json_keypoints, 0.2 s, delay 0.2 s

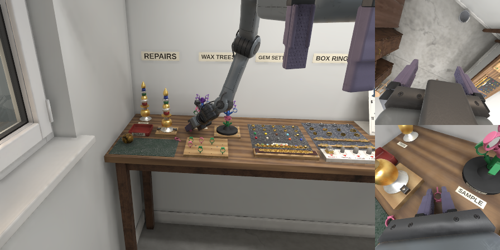R 153 -647 6, 32 -69 -65, -90 -43 1, 22. L 292 448 562, 0 0 -100, 0 -100 0, 94. Base. Camera 514 715 628, -23 -89 -39, -97 25 -1
{"right": {"points": [114.0, -564.5, 83.8, 171.7, -638.2, 5.8, 133.7, -656.2, 6.1]}, "left": {"points": [291.8, 448.2, 681.5, 291.6, 391.2, 561.5, 291.7, 505.2, 561.5]}, "base": [0.0, 0.0, 0.000]}

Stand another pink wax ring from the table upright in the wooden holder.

{"right": {"points": [131.8, -560.9, 135.3, 168.4, -616.6, 33.4, 134.3, -638.3, 41.3]}, "left": {"points": [291.8, 447.9, 681.6, 291.6, 390.9, 561.6, 291.7, 504.9, 561.7]}, "base": [0.0, 0.1, 0.000]}
